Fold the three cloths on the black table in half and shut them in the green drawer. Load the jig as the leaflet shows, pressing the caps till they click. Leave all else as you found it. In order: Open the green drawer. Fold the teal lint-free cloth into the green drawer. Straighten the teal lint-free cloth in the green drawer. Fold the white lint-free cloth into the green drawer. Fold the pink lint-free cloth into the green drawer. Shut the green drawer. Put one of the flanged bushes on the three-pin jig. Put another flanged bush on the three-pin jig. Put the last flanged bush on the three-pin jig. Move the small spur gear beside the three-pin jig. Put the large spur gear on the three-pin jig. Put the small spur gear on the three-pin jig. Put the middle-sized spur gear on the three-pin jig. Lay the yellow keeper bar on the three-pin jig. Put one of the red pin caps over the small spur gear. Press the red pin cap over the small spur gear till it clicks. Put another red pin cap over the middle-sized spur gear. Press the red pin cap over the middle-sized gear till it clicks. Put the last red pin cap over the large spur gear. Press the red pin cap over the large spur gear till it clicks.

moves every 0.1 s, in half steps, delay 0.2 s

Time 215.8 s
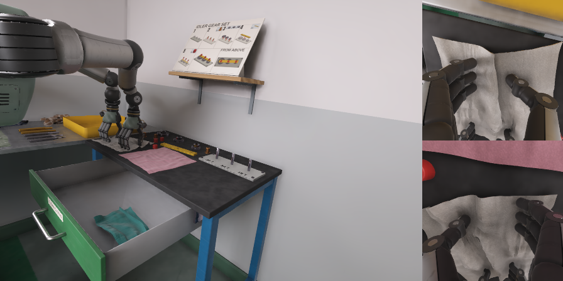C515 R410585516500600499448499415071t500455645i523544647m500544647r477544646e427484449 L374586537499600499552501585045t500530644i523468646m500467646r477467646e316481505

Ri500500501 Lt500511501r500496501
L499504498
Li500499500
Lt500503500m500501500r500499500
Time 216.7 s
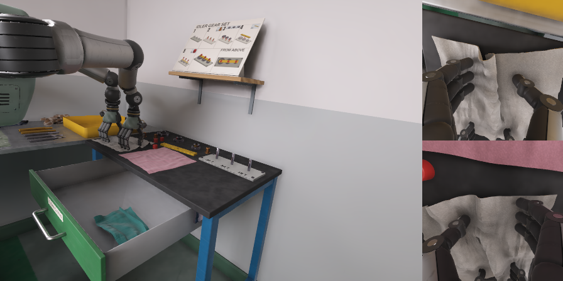C515 R410585516500600499448499415072t500455645i523543647m500544647r477544646e428484448 L375586537500600499552501585058t500539645i523463647m500463647r477463647e316481505

L502504499t500498501i500505500m500506500r500506500
Rt500499500 Lt500500501
R500506496i500501500 Lt500501501m500506500
hold
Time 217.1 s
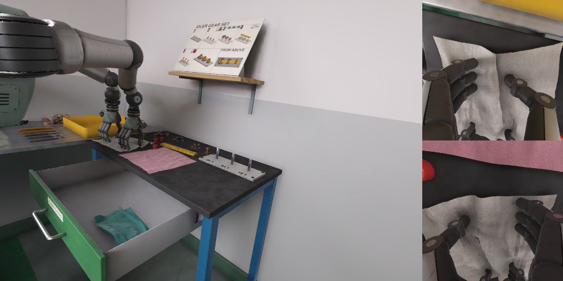C515 R410585516500600498448498415072t500454644i523543647m500544647r477544646e427484449 L374586536499600498552502585042t500527644i523470646m500468646r477469646e317481505

Lt500502501
R503504497t500500501
hold
L503504501t500503501m500505500
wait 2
L502504499
Ri500501500
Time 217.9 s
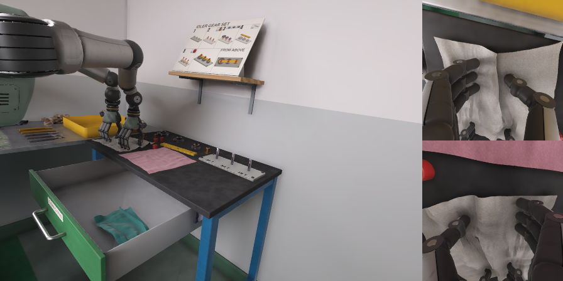C515 R410585516500600499448499415072t500455645i523544646m500544646r477544646e428484449 L374586536499600498552502585042t500528644i523472646m500468647r477473646e317481505

hold
hold
L502502499
hold
L502504499
hold
Rm500499500
hold
hold
hold
hold
R500506496
hold
Rr500499500
R502504495
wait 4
R500506496
hold
Ri500501501
Li500500501m500503500
R503504497 Lt500506501i500497501m500500499r500496501
Lt500509501i500493501m500496500r500493501
Lt500510501i500492500m500495500r500492501
